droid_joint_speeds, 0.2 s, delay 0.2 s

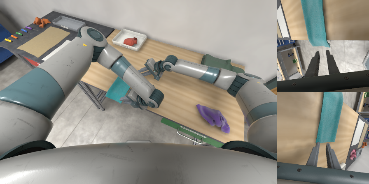R joints 55 34 -79 96 64 -38 -95, 646 -10 870, 31 64 -70, 30 63 71, 22. L joints 81 -4 -127 111 73 -106 99, 430 92 870, 30 64 -70, -30 -64 -71, 22. Torso joints 801. Base. Head 0 60. Camera 123 -2 1510, 50 0 -87, 0 -100 0

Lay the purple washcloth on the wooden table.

[0.00, 0.02, 0.01, 0.03, -0.01, -0.01, 0.02, 0.83, 0.01, 0.02, 0.02, 0.02, 0.01, 0.01, -0.02, 0.83, 0.000, 0.000, 0.000, 0.00, 0.00, 0.00]
